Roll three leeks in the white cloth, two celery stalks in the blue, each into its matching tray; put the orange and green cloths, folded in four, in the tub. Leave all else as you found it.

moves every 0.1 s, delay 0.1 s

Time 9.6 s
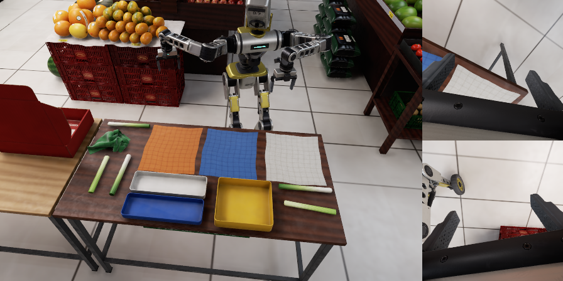C546 R439741639500600500402500480110e500691599 L603739581500600500598500520110e661691624

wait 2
R500499501501501501500
R499497502501503501500
R499494504502505502500
R499493505503507503500
R499491506504508504500
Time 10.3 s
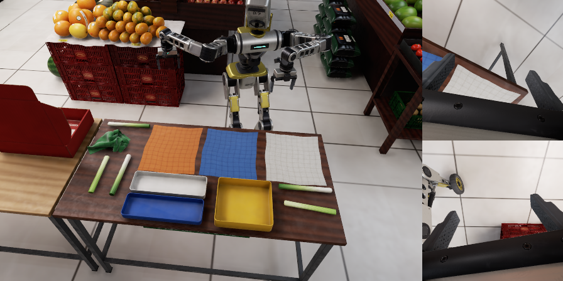C546 R439739640497600503401498488110e500692598 L603739581500600500598500520110e661691624

R498488507505510505500
R498486507505512506500
R499483507505513508500
R499481508505515509500e504513495
R500479508506517510500
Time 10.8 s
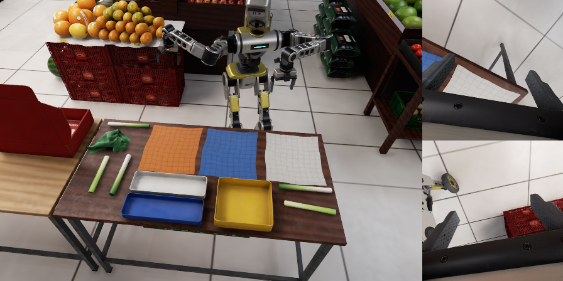C546 R438731644486598514402484510110e503696596 L603739581500600500598500520110e661691624

R501477507506518512500
R503474506505518514500
R504472505505519516500
R506471503504521518500
R508470500503521520500
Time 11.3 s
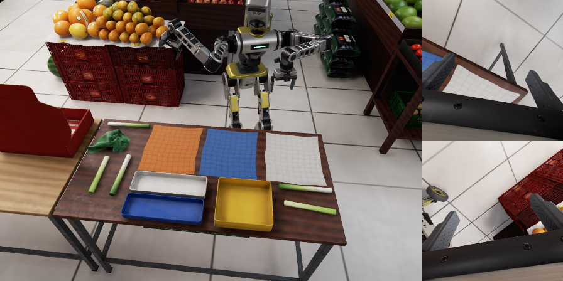C546 R440716647468589532420456541110e508705593 L603739581500600500598500520110e661691624

R511468497502521521500
R513468495500520523500
R516468493499520526500
R519469490498519528500
R522470486496517529500
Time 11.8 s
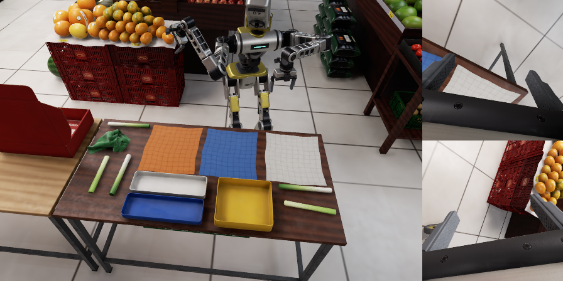C546 R447700645448571547463431563110e512715592 L603739581500600500598500520110e661691624

R525472483493516531500
R530474481492514533500
R537475481495510532500
R544476487505505524500e506530507
R545480499518502509500e498522507
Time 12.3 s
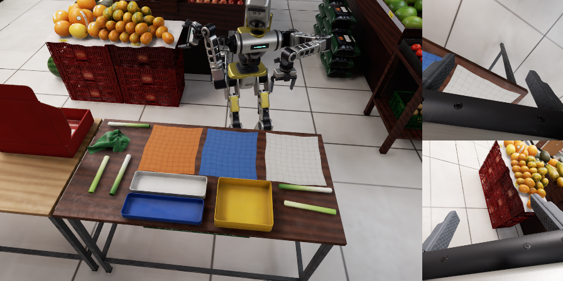C546 R467684635426534558524433570110e519736594 L603739581500600500598500520110e661691624

R538485508525501494500e494512504
R531489511526502486500e494504501
R528492512526503483500e492503501
R528494511525504482500e491503502
R529495511523505481500e490502502
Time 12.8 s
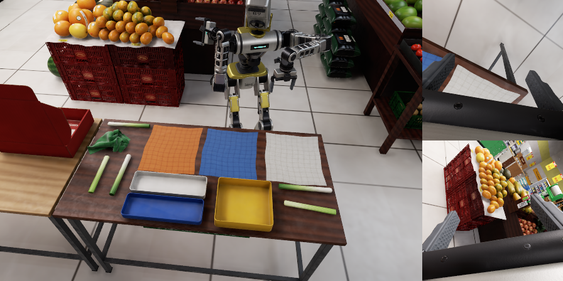C546 R485678640434518572507405530110e515740595 L603739581500600500598500520110e661691624

R529497510522505480500e491502502
R530499508521506480500e491503502
R530501507520506479500e491503502
R530502507518506478500e491502502
R531504507517507478500e491502503
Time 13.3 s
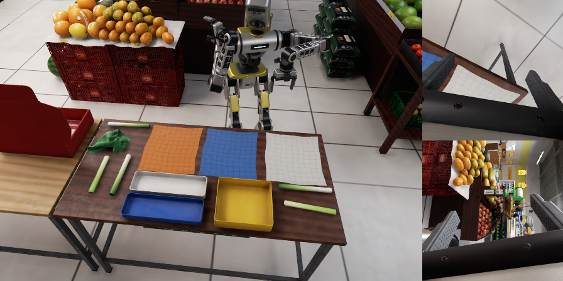C546 R502678644447511584470405493110e511741596 L603739581500600500598500520110e661691624

R532506506516508477500e490502503
R535507505514510477500e489500502
R541507504511514478500e486498502
R551508502507522479500e481493502
R562511495502530481500e475489503
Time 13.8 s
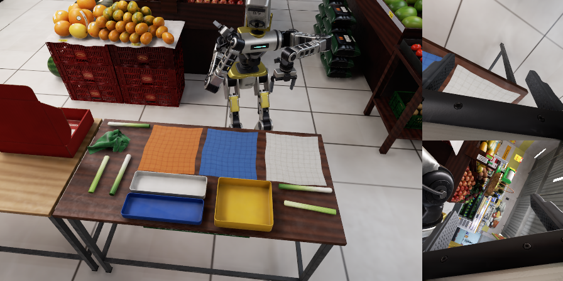C546 R524682646473508596431429486110e504740598 L603739581500600500598500520110e661691624

R567515485495535485500e474484503
R566520475489536488500e474480503
R558527468481533489500e472475504
R543534468473525489500e473469505
R525535475467513490500e474464506
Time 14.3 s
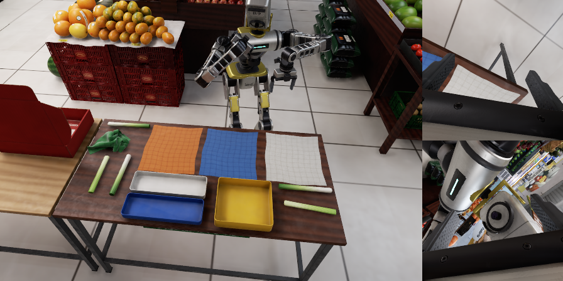C546 R556695633532532589423454545110e490729600 L603739581500600500598500520110e661690624

R510534482465502493500e477462507
R500531484466496495500e479462508
R493527483468493496500e480466512
R487523482470491498500e482471513
R484520481473489500500e483474514
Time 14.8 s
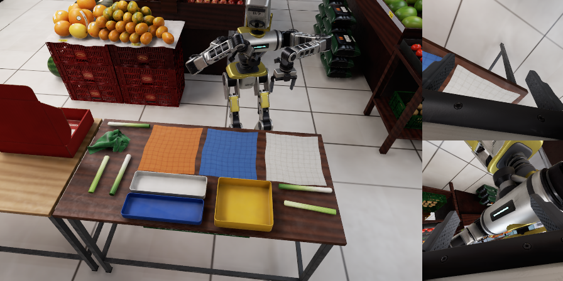C546 R556710625534572561417492555110e481713603 L603739581500600500598500520110e661691624

R482517480476488501500e485475515
R479514480478488502500e485479516
R478511481480489503500e486483516
R477509482482489503500e487486516
R477507483484489504500e486488517
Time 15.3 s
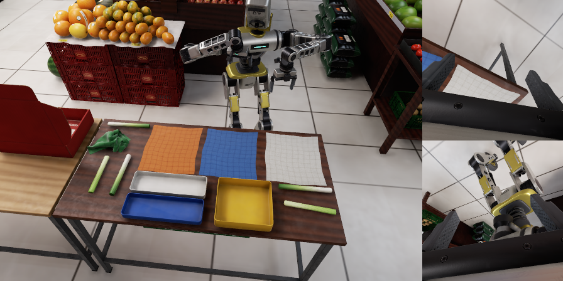C546 R545718614521593531407509535110e473701612 L603739581500600500598500520110e661691624

R477506485486489504500e489489516
R478504487488490504500e490492515
R479503489490490504500e491493514
R480502490492491505500e492495512
R482502491493492505500e493495511
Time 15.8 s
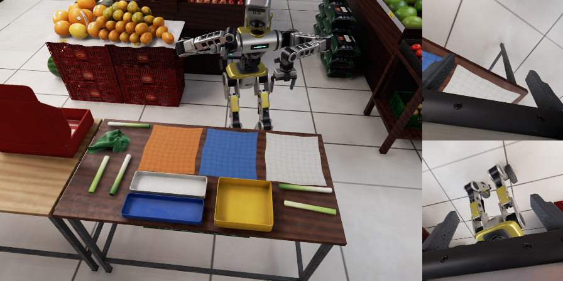C546 R533721606510599512401508514110e466696620 L603739581500600500598500520110e661691624

R484501493493493504500e493498510
R486501495495494503500e494499509
R488501495496495503500e495498508
R490500496496496503500e496499506
R492500497497496502500e497500505
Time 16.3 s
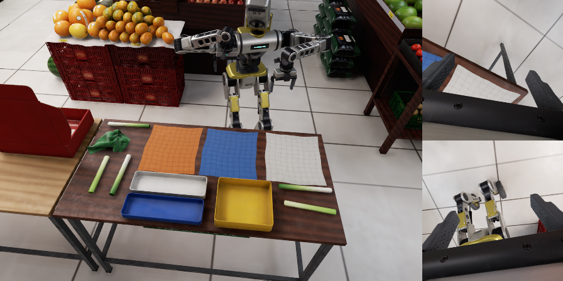C546 R525721603501600502400501501110e462695626 L603739581500600500598500520110e661690624

R494501498e498500504
R496500499499499501500
hold
R500500500
hold
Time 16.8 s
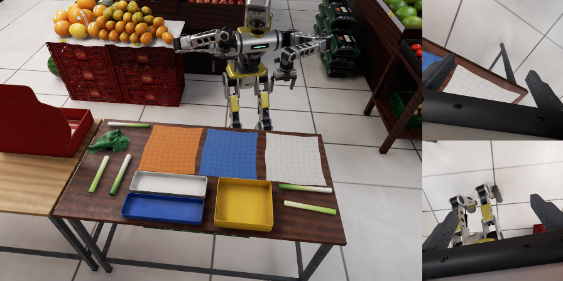C546 R523721602500600500400500498110e462695628 L603739581500600500598500520110e661691624

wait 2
B500500499
B500500494
B500500486
B500500477
R499500500 L499500500 B500500469
B500500462
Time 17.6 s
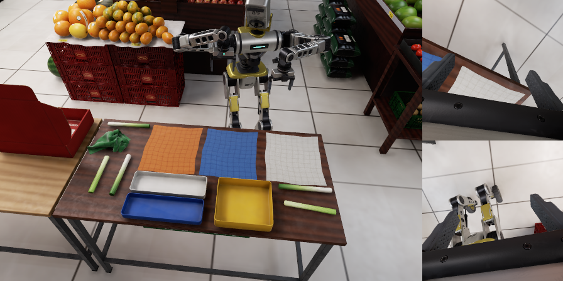C546 R520721604500600500400500502110e459695632 L599739580500600500599500516110e658691620

B500500456
B500500449
B500500443
L499500500 B500500437
R499500501 B500500432
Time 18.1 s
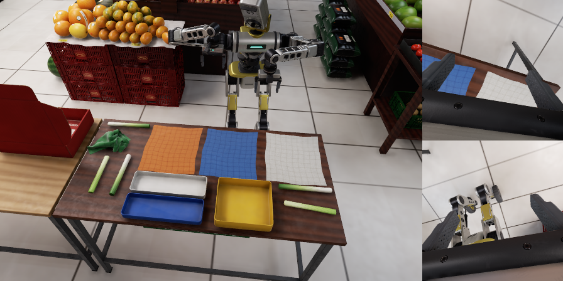C546 R503721617500600500402500522110e449695660 L576739577500600500600500495110e640691603

B500500428
B500500425
B500500422
B500500420
B500500419
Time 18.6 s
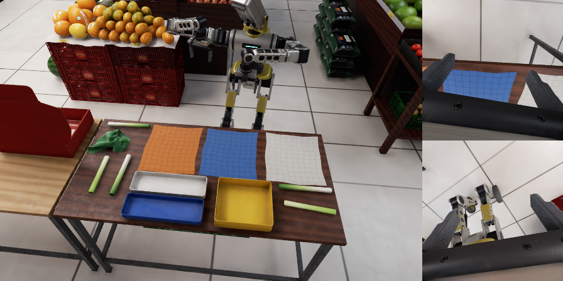C546 R486721640500600500413500549110e446695698 L544739581500600500594500467110e612691588

B500500418
B500500418
B500500420
B500500422
B500500424
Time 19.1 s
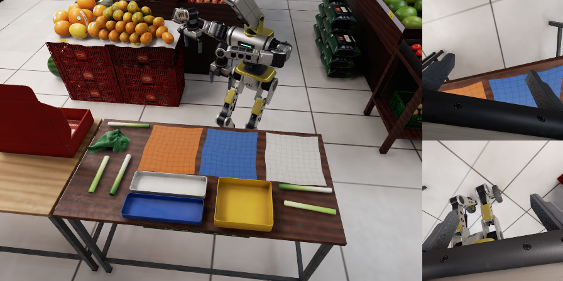C546 R476721667500600500430500571110e452695729 L515739594500600500582500442110e586691581

B500500427
B500500432
B500500437
B500500442
R500500499 B500500448
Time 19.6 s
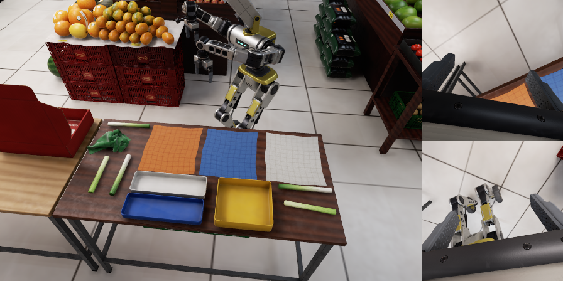C546 R474721697500600500454500589110e471695765 L490739616500600500561500421110e552691583

B500500454
B500500461
B500500468
L500500499 B500500476
B500500484
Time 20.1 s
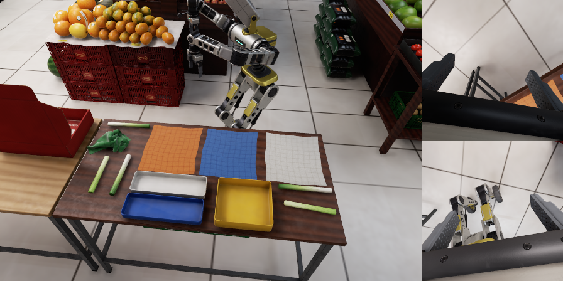C546 R476721711500600500467500594110e481695777 L480739629500600500549500413110e539691587

R500500499 L501500499 B500500492
B502500498
B508500501
B516500501
B525500500
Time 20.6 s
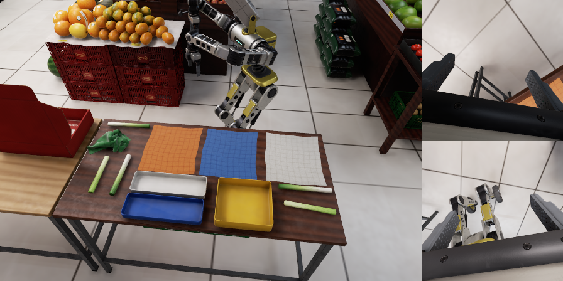C546 R475721713500600500470500595110e481695778 L477739630500600500547500411110e533691586

B533500500
B540500500
B546500500
B552500499
B557500500
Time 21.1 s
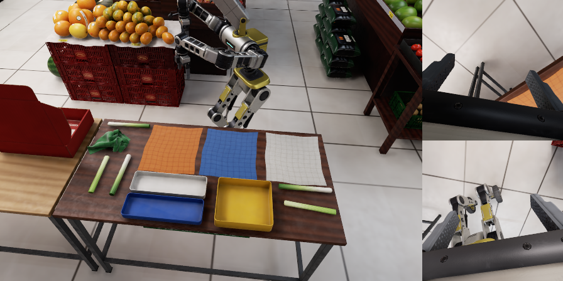C546 R456721703500600500470500595110e460695768 L458739620500600500547500411110e513691575

B561500500
B564500500
B567500500
B569500500
B570500500
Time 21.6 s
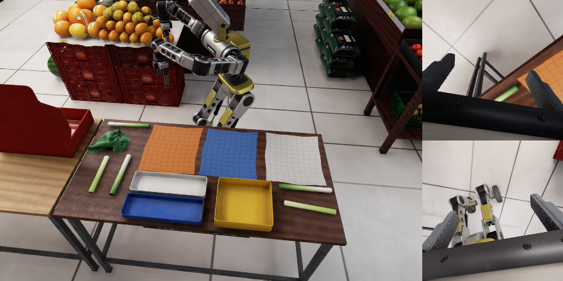C546 R425721687500600500470500595110e429695751 L427739604500600500546500411110e481691559

B569500500
B568500500
B566500500
B562500500
B558500500
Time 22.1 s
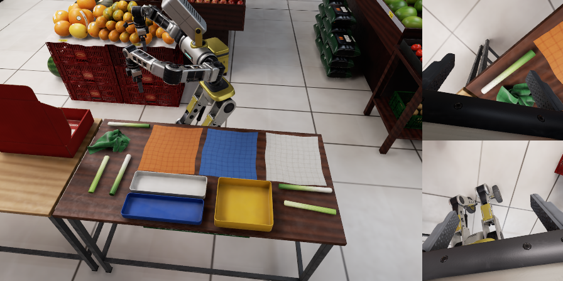C546 R394721671500600500470500595110e402695737 L396739588500600500546500411110e454691545

B553500500
B548500500
B542500500
B535500500
B527500500
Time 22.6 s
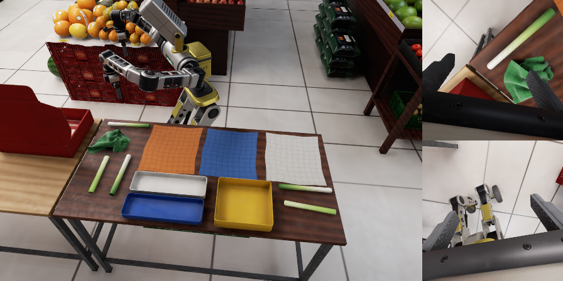C546 R369722658500600500470500595110e377695724 L371739575500600500546500411110e429691531

B519500500
B511500500
hold
hold
R503501492500501500497 L506500489500497500497
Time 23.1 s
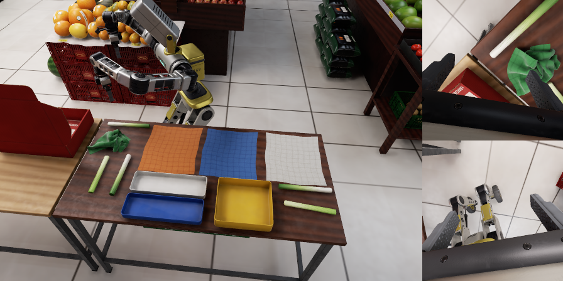C546 R361722653500600500470500595110e369695719 L363739571500600500546500411110e421691527

R505503482500503500500 L511500475500493500493
R507505473500504500496 L516501462500490500500
R508507469500504500491 L519502457500488500495
R509509467500505500500 L520503454500487500500
R509510465500505500494e489486471 L520504453500487500494
